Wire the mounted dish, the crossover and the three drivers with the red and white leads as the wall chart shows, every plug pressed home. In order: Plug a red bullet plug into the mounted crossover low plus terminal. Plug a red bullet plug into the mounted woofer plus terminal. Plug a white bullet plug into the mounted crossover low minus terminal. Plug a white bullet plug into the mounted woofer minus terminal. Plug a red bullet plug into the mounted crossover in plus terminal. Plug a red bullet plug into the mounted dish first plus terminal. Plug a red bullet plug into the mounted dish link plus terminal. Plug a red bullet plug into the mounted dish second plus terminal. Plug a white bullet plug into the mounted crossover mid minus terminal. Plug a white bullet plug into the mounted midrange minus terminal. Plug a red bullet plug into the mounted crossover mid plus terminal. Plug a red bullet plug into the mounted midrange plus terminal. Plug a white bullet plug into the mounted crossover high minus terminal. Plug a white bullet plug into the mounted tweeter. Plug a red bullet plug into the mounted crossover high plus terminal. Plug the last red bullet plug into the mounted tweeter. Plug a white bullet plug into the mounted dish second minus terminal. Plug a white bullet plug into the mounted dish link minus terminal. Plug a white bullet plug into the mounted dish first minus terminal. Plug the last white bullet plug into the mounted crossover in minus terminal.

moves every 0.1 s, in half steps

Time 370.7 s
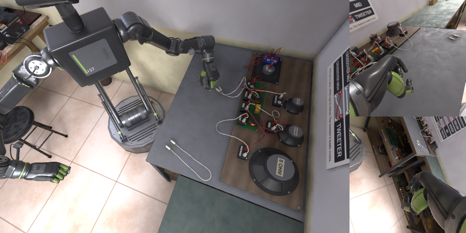C563 R361691277505598480597501526011t518528607i518565607m507544574r490540566l478539559e286650331 L523691387468591473443505582010t518471607i517435608m506457574r490460566l479461560e481690465

B511487501
B520476501
B525470502
B522474501
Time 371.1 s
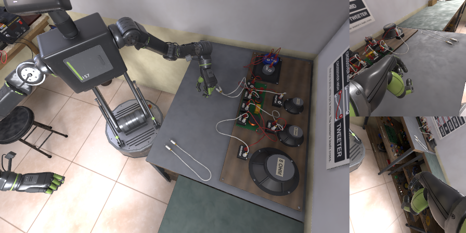C563 R356691264505598480596501527011t518528607i518565607m507544574r490540566l478539559e283651320 L518691375468591473443504582010t517471607i517435608m506457574r490460566l479461560e477690455

B513485501
hold
hold
hold
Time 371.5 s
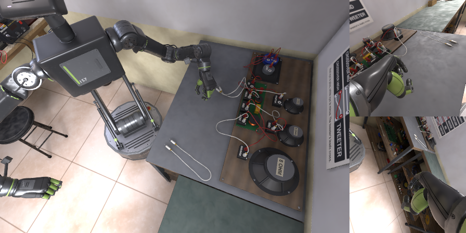C563 R356690263505598480596501527011t518528607i518565607m507544574r490540566l478539559e281650316 L518691374468591473443505582010t518471607i517435608m506457574r490460566l479461560e475690451

hold
hold
hold
hold
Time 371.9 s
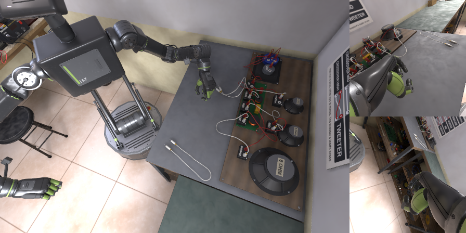C563 R356691262505598480596501527011t518528607i518565607m507544574r490540566l478539559e281650316 L517691373468591473443504582010t518471607i517435608m506457574r490460566l479461560e475690451

hold
L523500513496500500500
L550498525493502501500
L582498533492500503500
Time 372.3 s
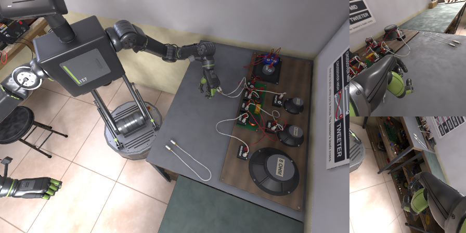C563 R356691262505598480596501527011t518528607i518565607m507544574r490540566l478539559e281650316 L524691376467590470444507582010t518471607i517435608m506457574r490460566l479461560e476689451

L603496538492498503500
L612496548495496507500
L609492557500496506500
L600490568502496505500
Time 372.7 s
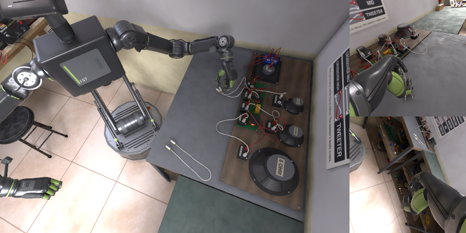C563 R356691262505598480596501527011t518528607i518565607m507544574r490540566l478539559e281650316 L547690387464587467442507581010t517471607i517435608m506457574r490460566l479461560e487680450

L592490576506496502500
L584492579506496500500
L577494581507496499500
L569496580506496496500
